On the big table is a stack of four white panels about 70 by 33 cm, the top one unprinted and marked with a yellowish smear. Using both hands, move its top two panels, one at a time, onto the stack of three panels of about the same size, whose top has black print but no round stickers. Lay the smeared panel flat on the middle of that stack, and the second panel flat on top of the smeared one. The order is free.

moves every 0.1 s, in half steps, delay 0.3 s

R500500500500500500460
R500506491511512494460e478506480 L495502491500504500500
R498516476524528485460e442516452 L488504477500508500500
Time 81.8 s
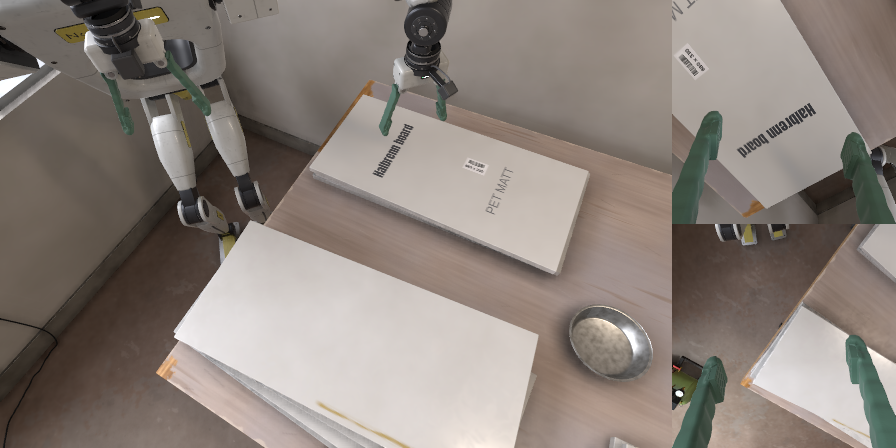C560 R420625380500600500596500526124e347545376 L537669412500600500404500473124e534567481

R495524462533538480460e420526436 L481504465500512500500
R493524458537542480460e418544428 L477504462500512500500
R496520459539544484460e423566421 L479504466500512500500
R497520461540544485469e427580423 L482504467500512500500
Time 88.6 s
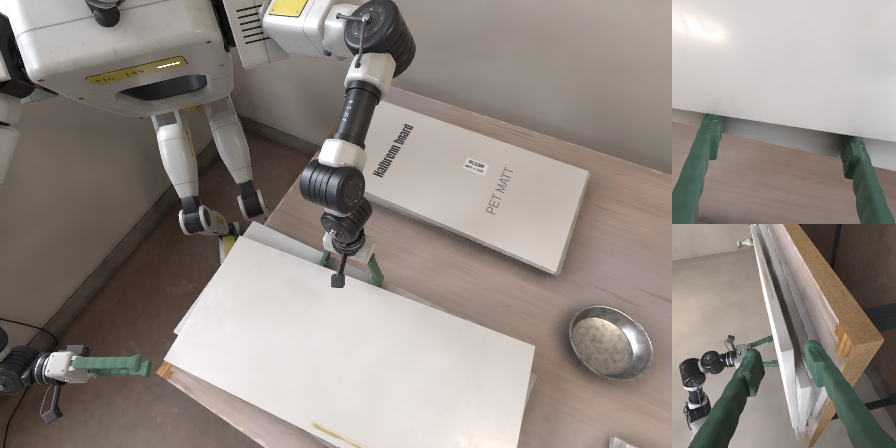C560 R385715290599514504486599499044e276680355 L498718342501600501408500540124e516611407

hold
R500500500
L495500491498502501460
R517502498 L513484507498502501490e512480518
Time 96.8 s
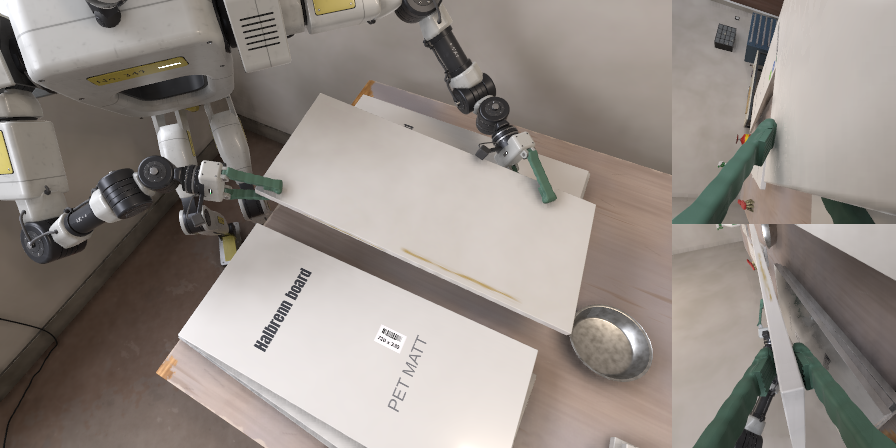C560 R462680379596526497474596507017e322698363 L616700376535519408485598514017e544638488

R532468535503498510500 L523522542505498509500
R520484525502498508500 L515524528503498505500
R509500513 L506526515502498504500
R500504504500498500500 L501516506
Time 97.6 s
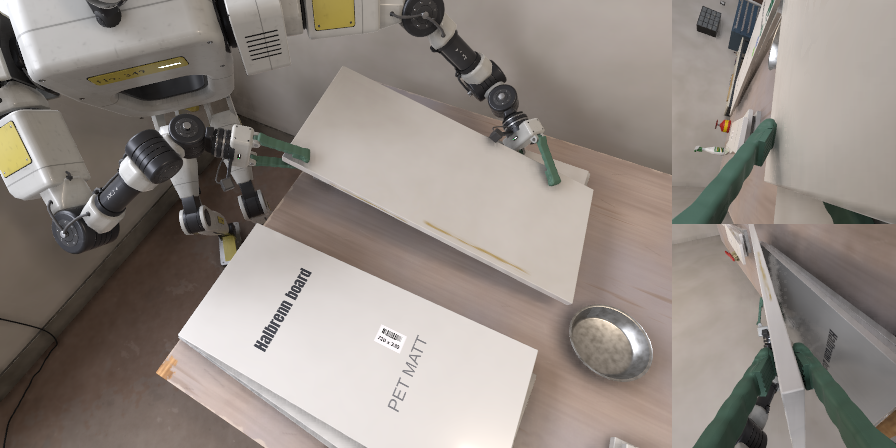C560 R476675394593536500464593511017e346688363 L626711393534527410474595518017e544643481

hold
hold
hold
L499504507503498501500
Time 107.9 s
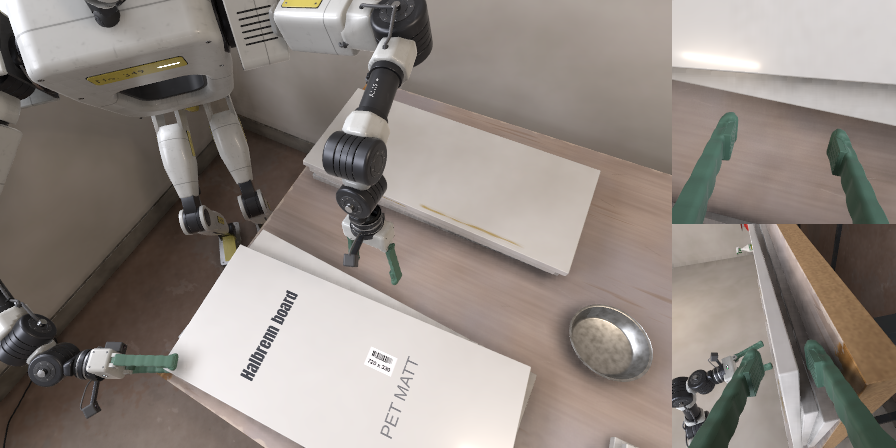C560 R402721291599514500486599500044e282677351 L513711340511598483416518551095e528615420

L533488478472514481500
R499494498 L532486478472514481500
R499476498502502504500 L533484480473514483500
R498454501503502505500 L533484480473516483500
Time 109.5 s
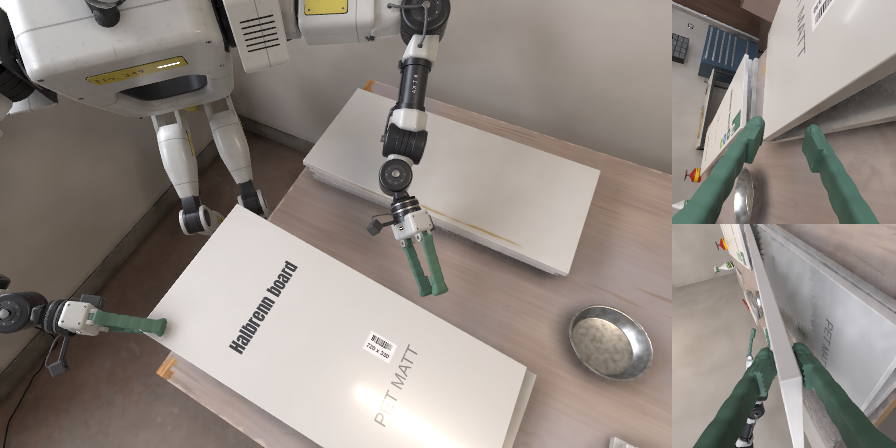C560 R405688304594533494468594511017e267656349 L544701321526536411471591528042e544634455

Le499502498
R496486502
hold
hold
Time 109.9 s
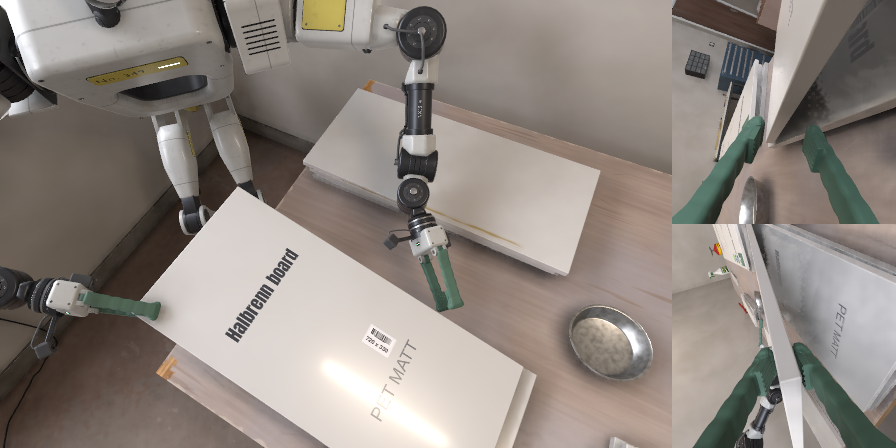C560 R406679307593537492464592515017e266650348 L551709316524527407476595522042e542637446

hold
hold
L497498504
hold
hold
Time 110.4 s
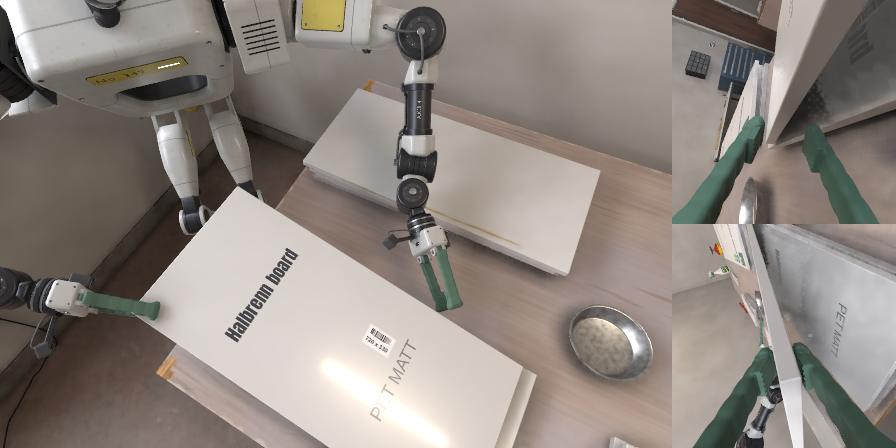C560 R406678308593537492465592515017e266650348 L551709316524527407476595522042e542637446

hold
L507504476
L515508449
L516512437
R497490499 L515510440e473504433
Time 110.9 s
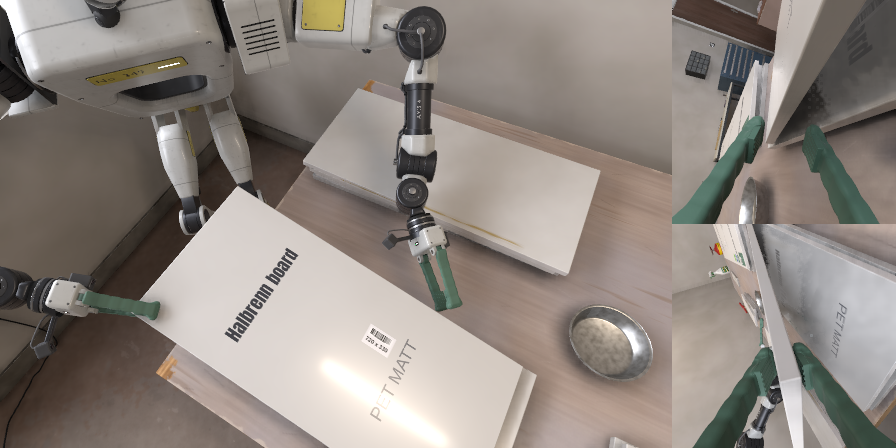C560 R406678308593537492465592515017e266650348 L551709316524527407476595522042e542637446

L516510441
L518506440
L516512441
L515510444
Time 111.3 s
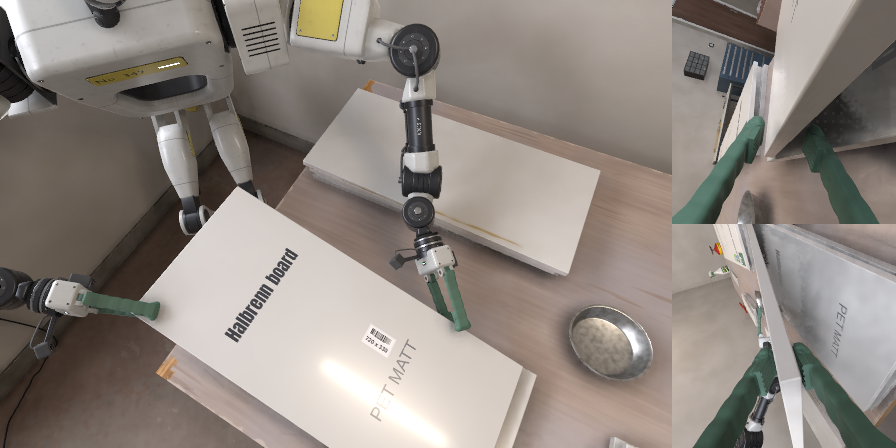C560 R406678307593537493465592515017e266650348 L554711305524527407476595522042e537639433

R496492502 L509504466
hold
hold
R497492504 L502500504500498500460
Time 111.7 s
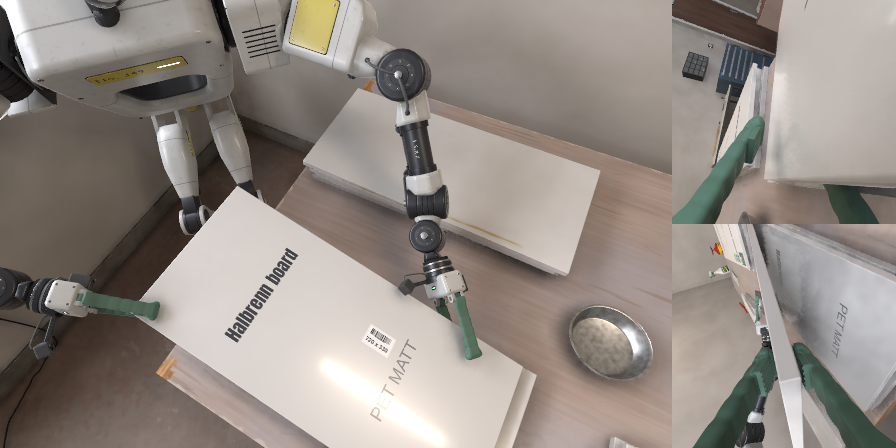C560 R406678307593537493465592515017e266650348 L558714290523527407476595522042e530644421

L501500502500500500460
L501500502500500500460
hold
hold
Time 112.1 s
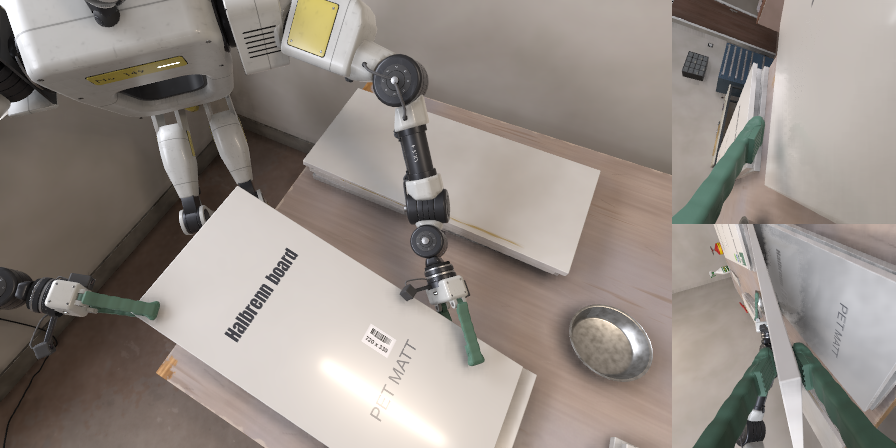C560 R406678307593537493465592514017e266650348 L558714289524527407476595522041e529644420

hold
hold
hold
R498492505 L500492504499500498500
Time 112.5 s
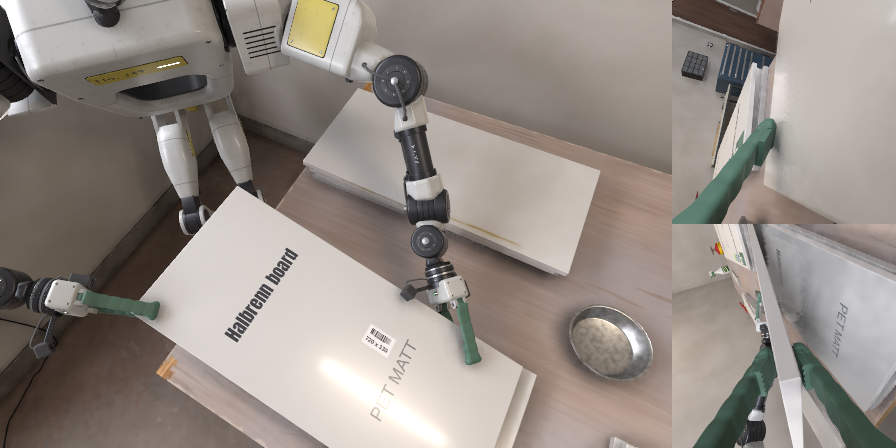C560 R406678307593537493465592514017e266650348 L558715289524527407476595522018e529645420

R505492518497498495500 L512470518497500495500
R514494534494498489500 L528444535494498489500
R520494546492498489500 L536418542491498487500
R518492550492498489500 L533404541488500486500
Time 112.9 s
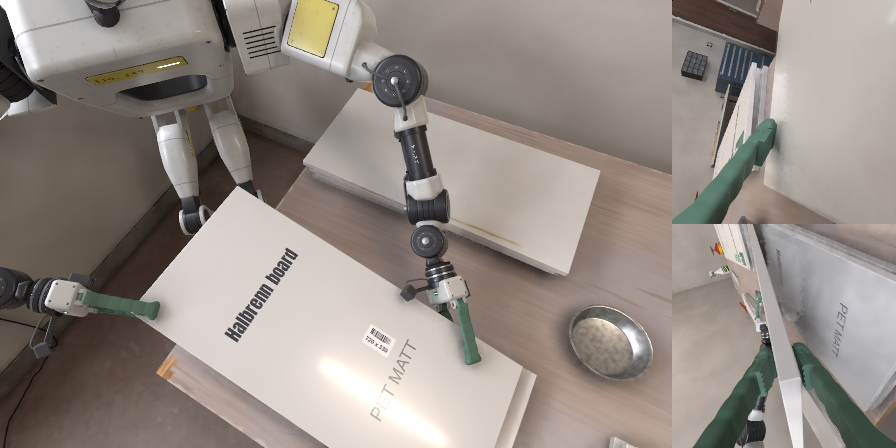C560 R406678308593537492465592515017e266650348 L558715289524527407476595522017e529645420

R522494554493496490500 L536412549489498488500
R532496560493496492500 L543422559490498490500
R544494569495496496500e523516492 L551444570
R550494575e532512487 L554462580495498496500
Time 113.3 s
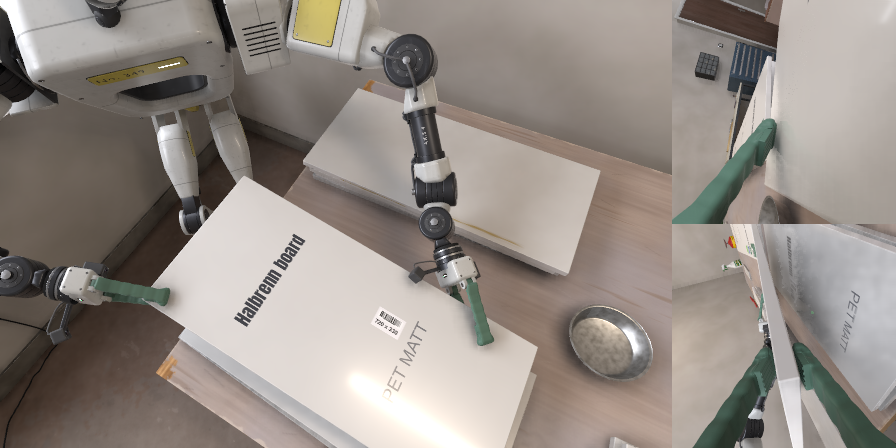C560 R411678315595529492472595511017e265655350 L565705297526523406483597519017e535638429

R549492578497496499500e538510486 L553472585496496497500
R548490576498494501500e544510485 L553476585
R550490575e549510485 L552478583497496499500
R550492575500494500500e553510485 L554482584497496499500
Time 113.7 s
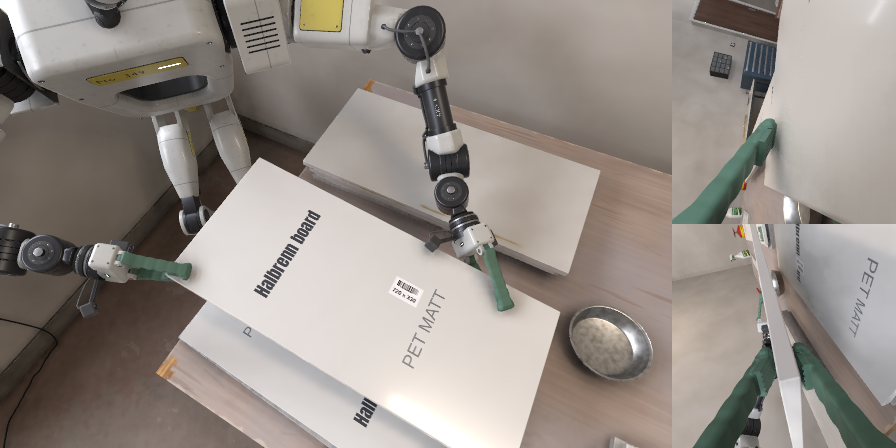C560 R419678327597525492476597508017e270660349 L574697310528519406487598516017e541633444

R550492575e556512486 L554480584
R551492577e561512487 L553482585497496499500
R550490575497494499500e563510491 L553478585
R548490576e566510492 L553480585497496499500
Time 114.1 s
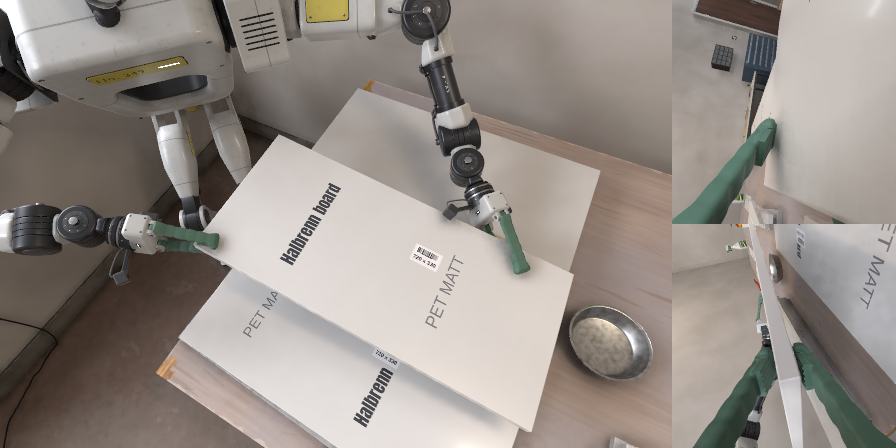C560 R432677344597525494475597507017e280663346 L588696331530519407486598516017e544633460

R548492576500494500500e571510493 L553482585497496499500
R550492575e573510497 L552484583497494499500
R550492575500494500500e575508500 L554482584
R550490575e578506501 L552484583497496499500
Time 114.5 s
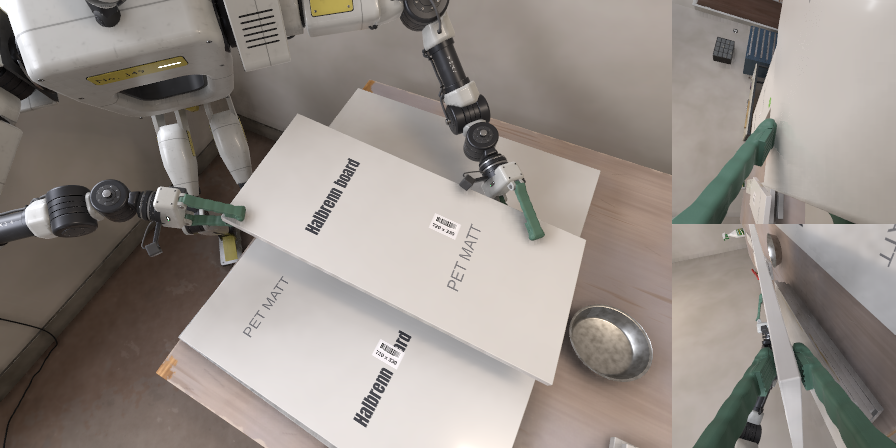C560 R444677360597525496475597506017e295666343 L600696351531519407486598515017e545634475

R548488572498496501500e579500503 L550490584498496501500
R546482568499496503500e579490503 L548494581498496501500
R544474560503494505500e580470500 L541502571502496504500
R537468553505496509500e578452497 L534512563504496507500
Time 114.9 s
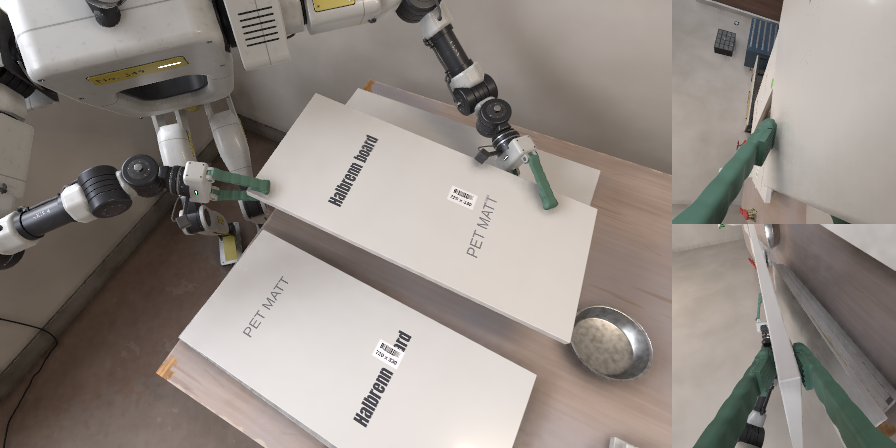C560 R456677376597526498475596507017e312669344 L612695369533519408485598515017e544637488

R534462546503496510500e576436498 L527514554503496510500
R530466538503496510500e569440501 L523518547503496510500
R519482526502498508500e546464505 L517522532503496505500
R509500513e521490505 L509524516501498502500
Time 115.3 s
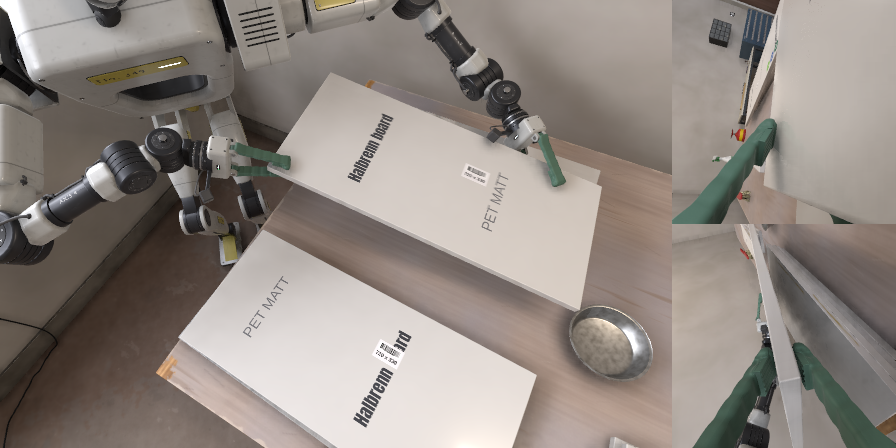C560 R467672389595530501470595509017e330664344 L622699386534523409480597517017e543639493

R500504504500498500500e504500503 L502512504
Re497502499
L499496498
hold
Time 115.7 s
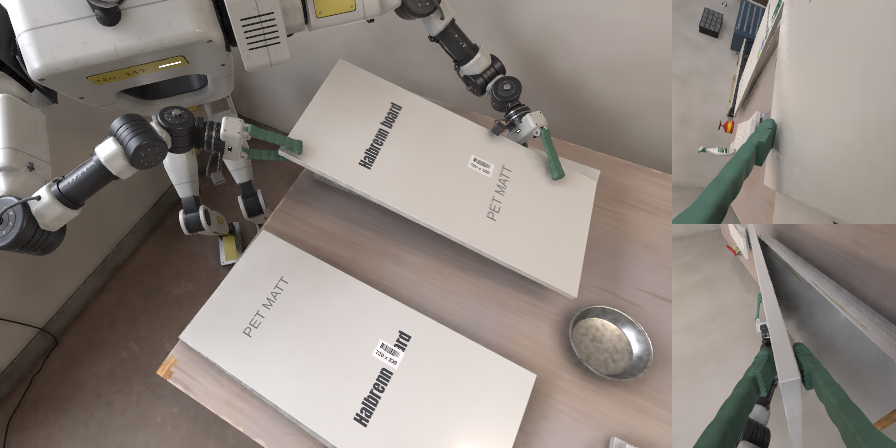C560 R473670396593536502464593510017e341656345 L626705394534526410475595518017e544639488

hold
L500500500502500499519
hold
hold
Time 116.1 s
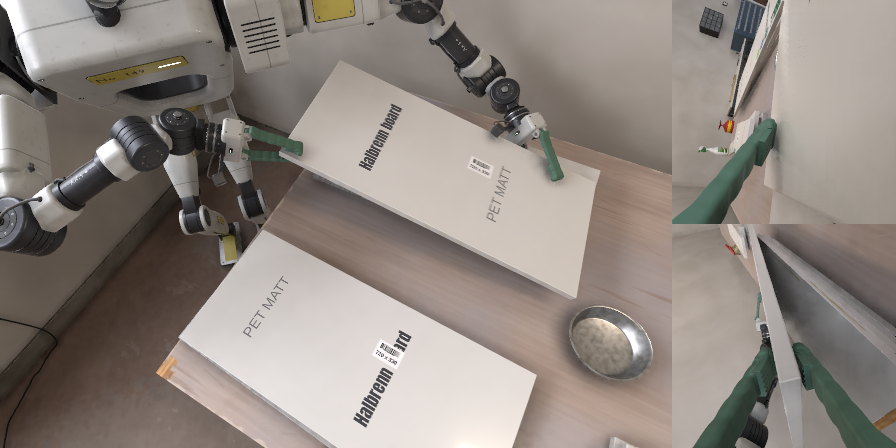C560 R473670395593536503464593510017e341657345 L626706393534526410475595518017e544639486

hold
L500502504500498500500
L504500520502492499500
L505498534504488500500
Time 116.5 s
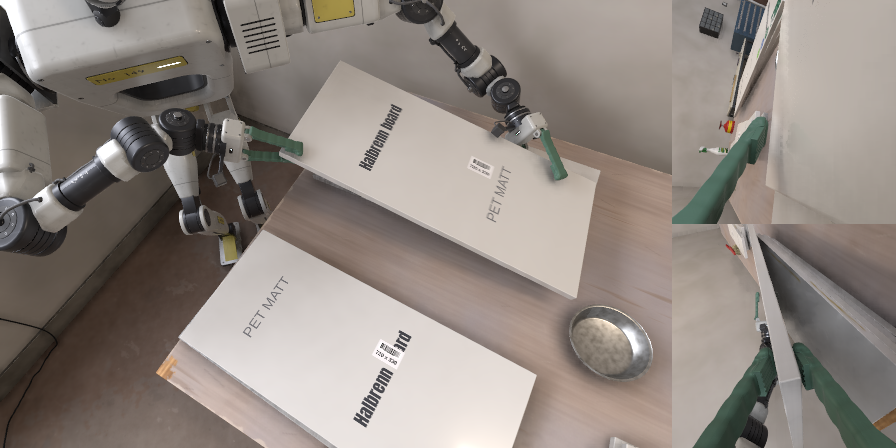C560 R473670395593536503464593510017e341657345 L626705393534526410475595518036e544639486

L500496538503488501500e480510586
L500494543502486499500
L505494556505480497500
L507490569505476497500
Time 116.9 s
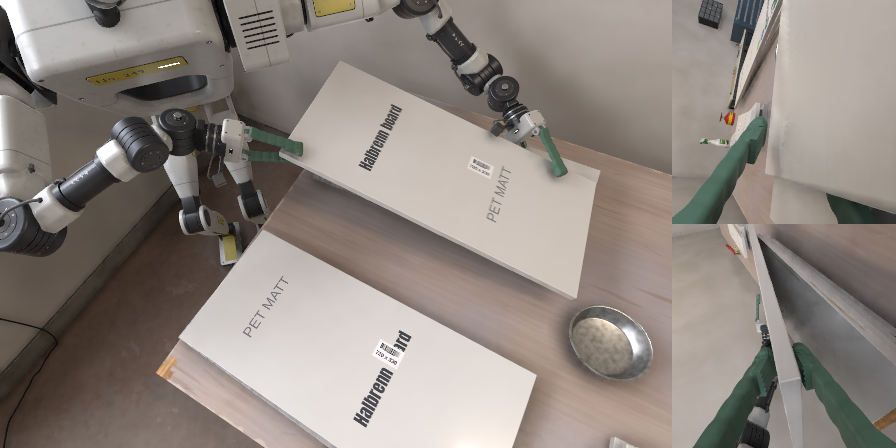C560 R473670395593536503464593510017e341657345 L627706396538527411475595518036e542640495

L508488578507474496500
R494500506499500498500 L511480567507476496500
R489524513497500495500 L522454520
R485552519495502491500e476570515 L531430474501496502500
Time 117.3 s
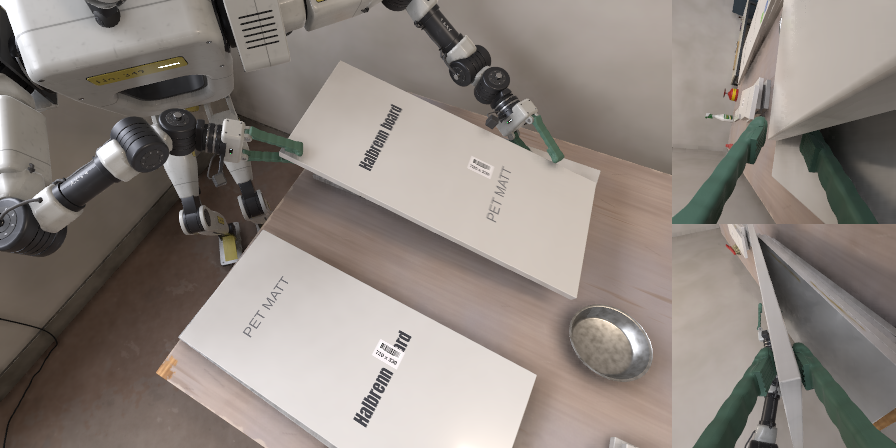C560 R473670395593536503464593510017e341657345 L628705408551529419473595517036e536642511

R486566524494502489500e469586523 L527422449
R486566525496502488500e470586530 L513430443504498503500
R490564528497502490500e475580534 L479456436506498506500
R492564527497502490500e480576538 L449480430507498508500
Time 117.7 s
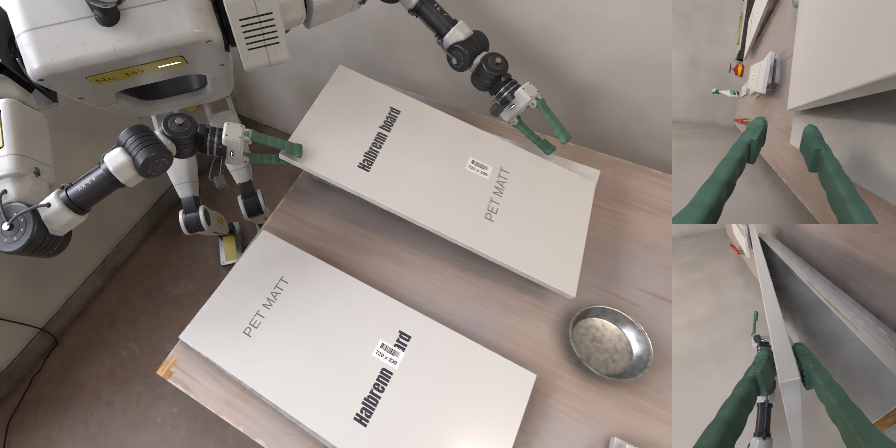C560 R471676398595532501468594508017e338665347 L633695414560531426473595517036e533641518

R493564529495504491500e487572543 L433494427507498510500
R494560531495504491500e493566547 L430500429509498509500
R495550525496504493500e495552541 L429502431509498509500
R498540517497502495500e496536530 L429502431507498510500
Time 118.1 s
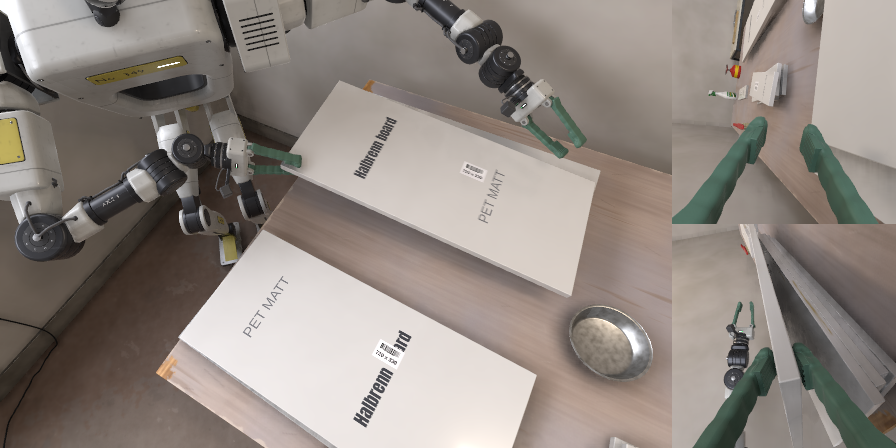C560 R469692403597524498476597505017e332685355 L629685400560536428469593520036e536638513

R499532510498500496500e494522519 L428502430507498510500
R498526505498500496500e493516513 L428502430509498509500
R498524501498500496500e494512510 L429502431509498509500
R498526501498500496520e496510509 L427504432510498510500
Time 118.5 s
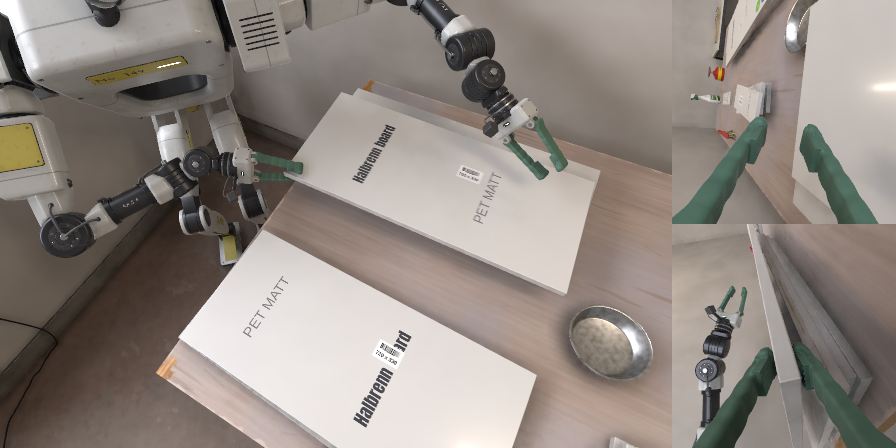C560 R468705408598518495482598502017e330697364 L614685384558544432462589525036e539637507

R498514501e497504504 L426502431510498510500
L426502431510498510500
L425506436511496512500
R500506500 L421508442512496514540
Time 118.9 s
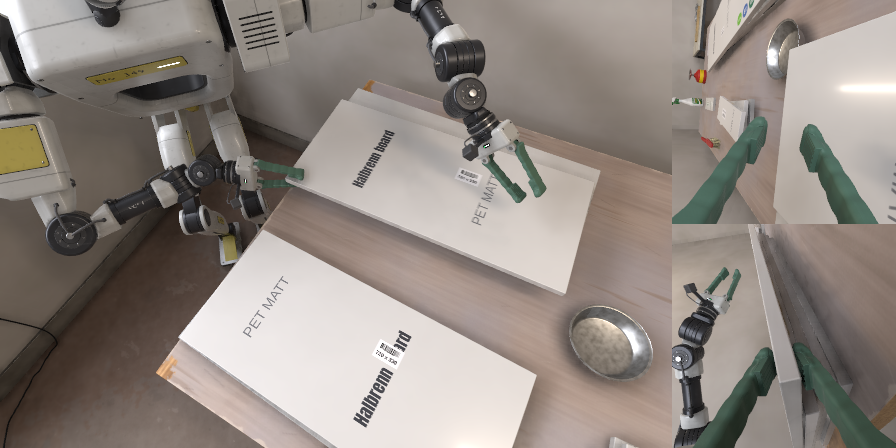C560 R468712409599514495486599501019e329701367 L598686369556552436456584530036e543635494

L414510451517496518540
R494502501 L412514463520494521540
R467502502 L413516478524494523540e492474405
R442502502 L418520492525494525540
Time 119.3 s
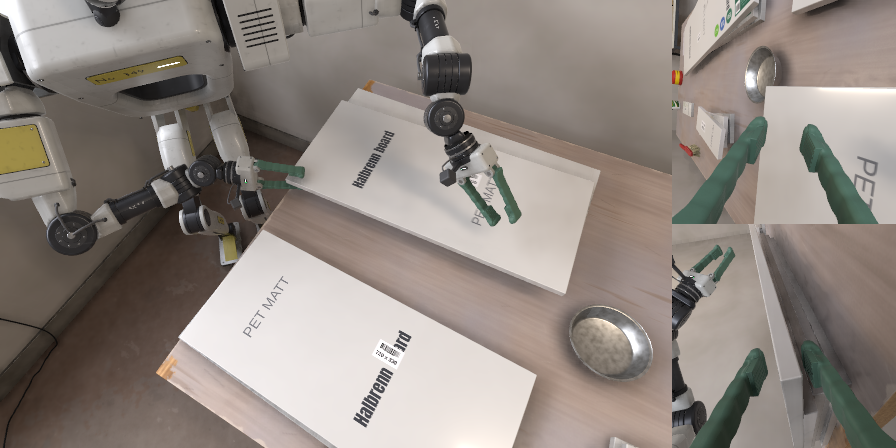C560 R468712409599514494486599500037e329701367 L583687357553560441449579535036e545630476

R433500502 L421522502526492527540
R436492503 L425518509526492527536e480462433
R444464501 L430520513525492525500e479452443
R451434493500500500540 L432520516523494526500e477452449
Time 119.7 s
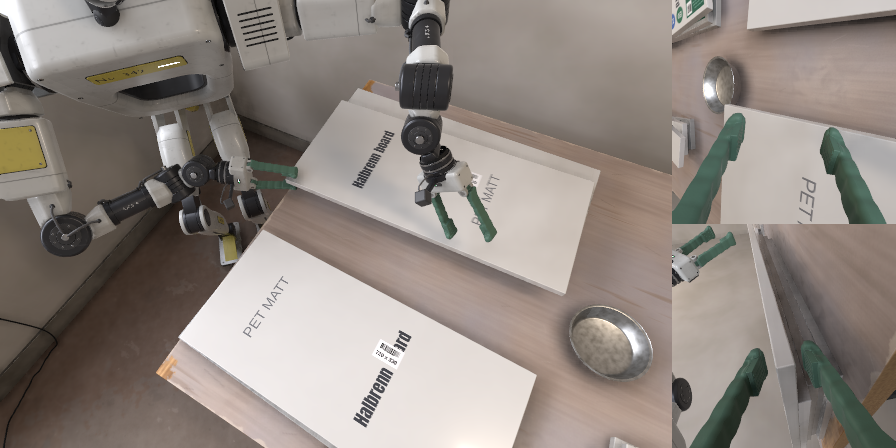C560 R461712409599514494486599500037e323702367 L562691350543578454435561544088e544624456

R452426474500500500540 L433520518523494526500e476458452
R448434453500500500540 L433518518523494526500e473460451
R440452435500500500540 L433518518525494525500e473462453
R432470425500498500534 L433520518525494525500e470464453
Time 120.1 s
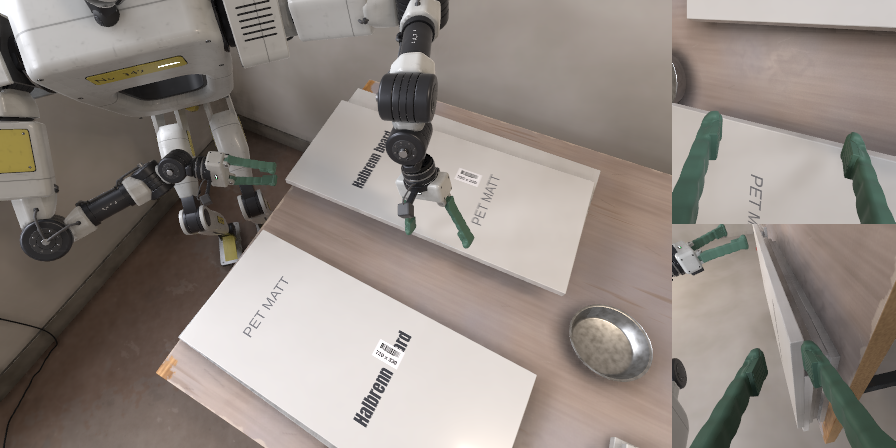C560 R450707409599515495485599500037e313700364 L548695352531590470424542549124e539615443

R430478422 L433518518523494526500e469466455
R437482429 L439514517520494525500e472474461
R465488460 L465508510513496516500e482486475
hold
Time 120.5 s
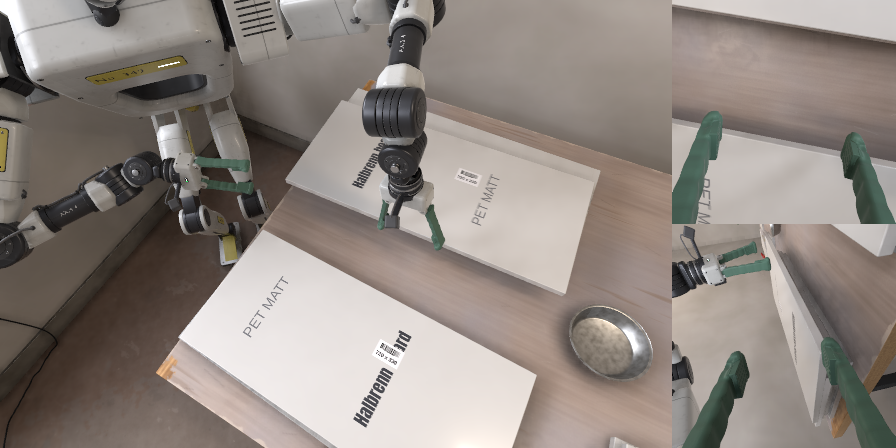C560 R437694398599515494485599500078e297685352 L533699356514598487416518550124e533607433

L501502502
R502500499
L501506502
L502530504e498500496
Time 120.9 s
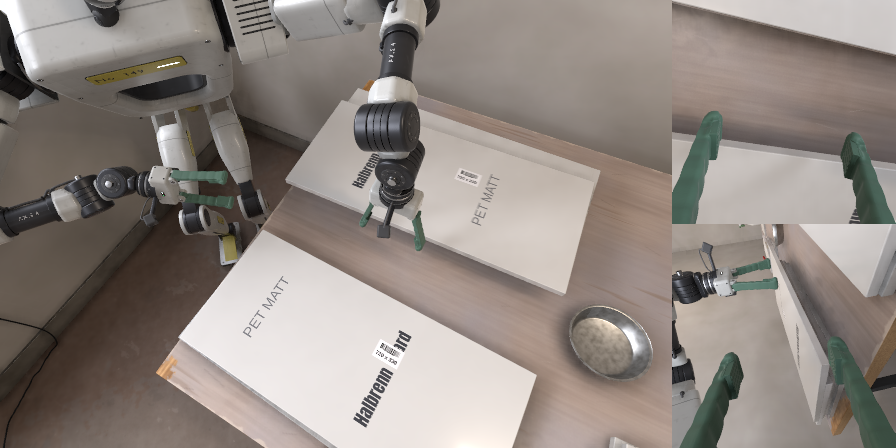C560 R426691386599515495485599500090e284674349 L523701359500600500412500548124e529603428

L505554509e502506499
L509552516e511520508
L513538525e518520520
L517518532
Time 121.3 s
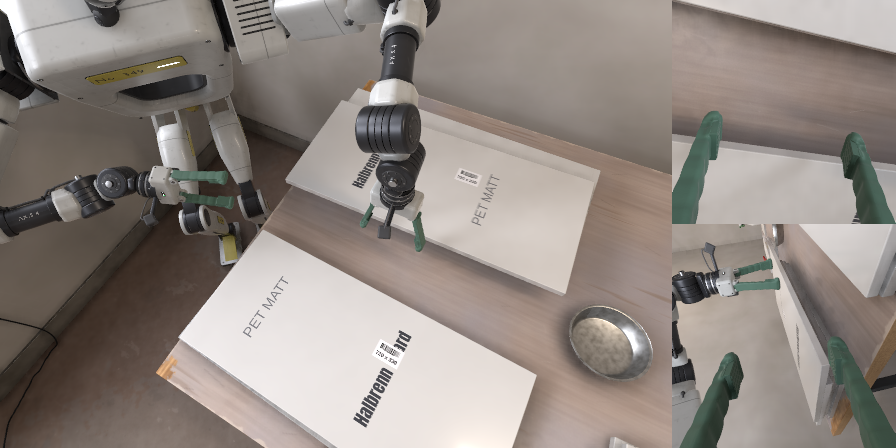C560 R426691386599515495485599500090e284674349 L523704359500600500412500548124e529603428

L520504537
L520500537
L523500542
L523500542
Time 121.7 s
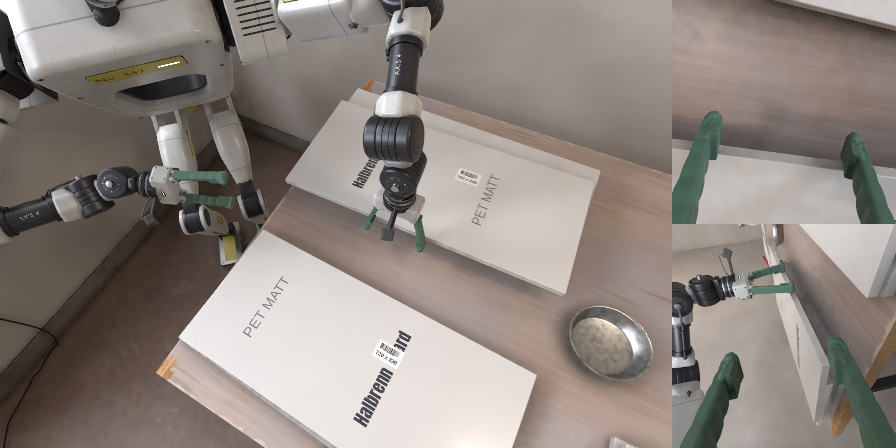C560 R427691386599515495485599500090e285674349 L526713364500600500412500548124e532606431

L524500544502500499500
L524500544
L525502541
L525502541502500499500
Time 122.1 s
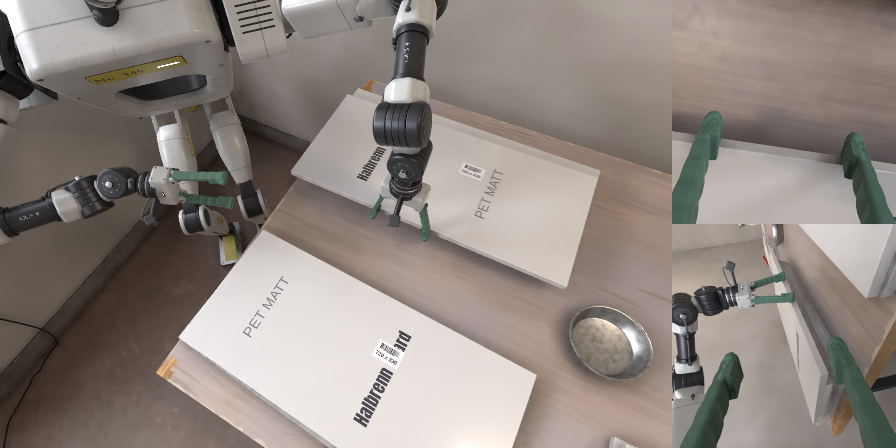C560 R427691386599515495485599500090e285674349 L530713371500600499413500549124e536607439

L521502539
L514502526
hold
hold
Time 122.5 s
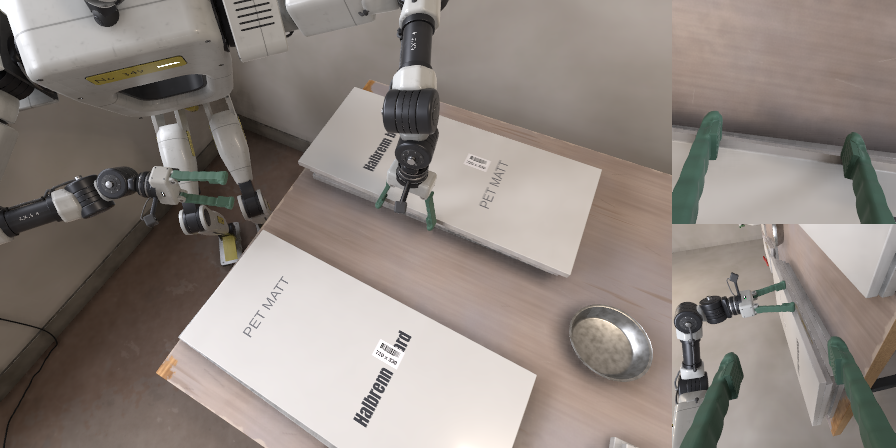C560 R426691386599515495485599500090e285674349 L534713379500600499414501550124e539608447

L493494488
L485482467
L483456455e475460457
L488434457e471450463
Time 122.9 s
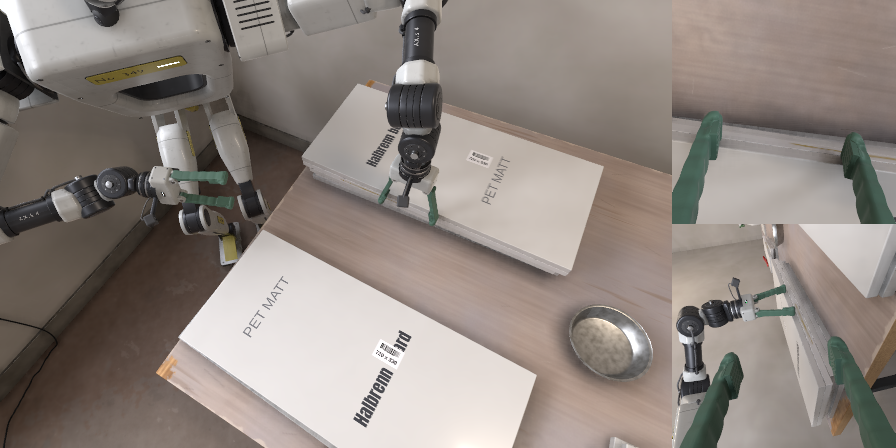C560 R426691386599515495485599500090e285674349 L535713381500600499414501551124e539608450

L493422461e465438469
L497422465e464440472
L498422462
L495428466
